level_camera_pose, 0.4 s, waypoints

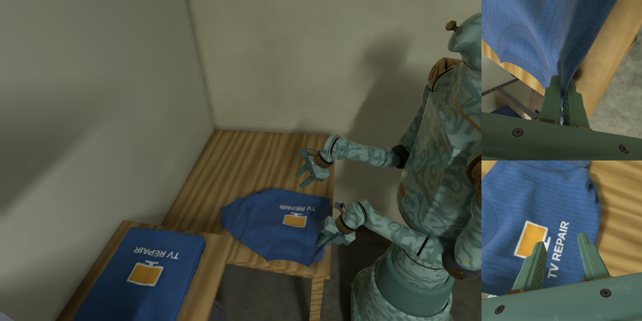R 134 837 839, -56 82 13, -16 -26 95, 39. L 181 984 642, -55 84 3, 82 54 -21, 5. Base. Camera 1042, -8 64 76, 99 12 0
R534709460444582513484474595039 L545746410445584503582554479005 B500500500

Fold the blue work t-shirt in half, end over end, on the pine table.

R522707458444582512500486599039 L545745410451587503585549478003
